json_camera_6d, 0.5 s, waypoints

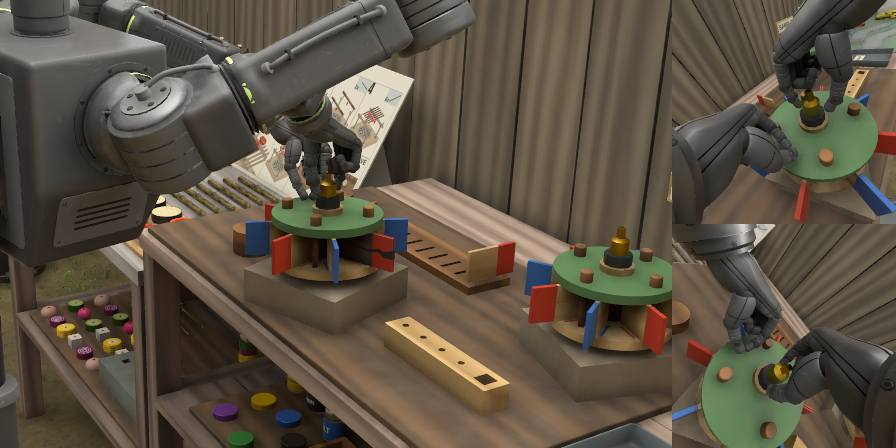R -12 -55 1585, -3 93 36, 70 -24 67, 18, tips 13 17 105, 13 59 106, 5 36 63, -9 33 55, -18 32 50. L -40 -44 1647, -1 100 -7, -100 -1 -2, 0, tips 17 -33 103, 14 -45 103, 6 -37 60, -8 -34 54, -18 -33 48. Base. Camera 705, 3 -93 -36
{"right": {"position": [-0.012, -0.055, 1.585], "rotation": [-0.715, -0.268, 0.645, 0.698, -0.239, 0.675], "gripper": 0.018, "thumb": [0.013, 0.017, 0.105], "index": [0.013, 0.059, 0.106], "middle": [0.005, 0.036, 0.063], "ring": [-0.009, 0.033, 0.055], "little": [-0.018, 0.032, 0.050]}, "left": {"position": [-0.040, -0.044, 1.647], "rotation": [0.017, -0.065, -0.998, -1.000, -0.013, -0.016], "gripper": 0.000, "thumb": [0.017, -0.033, 0.103], "index": [0.014, -0.045, 0.103], "middle": [0.006, -0.037, 0.060], "ring": [-0.008, -0.034, 0.054], "little": [-0.018, -0.033, 0.048]}, "base": [0.000, 0.000, 0.000]}

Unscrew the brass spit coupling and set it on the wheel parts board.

{"right": {"position": [-0.011, -0.054, 1.586], "rotation": [-0.961, -0.127, 0.246, 0.275, -0.331, 0.903], "gripper": 0.008, "thumb": [0.013, 0.026, 0.105], "index": [0.013, 0.056, 0.105], "middle": [0.005, 0.036, 0.063], "ring": [-0.009, 0.033, 0.056], "little": [-0.018, 0.032, 0.050]}, "left": {"position": [-0.042, -0.035, 1.650], "rotation": [0.021, -0.065, -0.998, -1.000, -0.023, -0.020], "gripper": 0.006, "thumb": [0.013, -0.026, 0.105], "index": [0.013, -0.053, 0.105], "middle": [0.006, -0.037, 0.060], "ring": [-0.008, -0.034, 0.054], "little": [-0.017, -0.033, 0.048]}, "base": [0.000, 0.000, 0.000]}
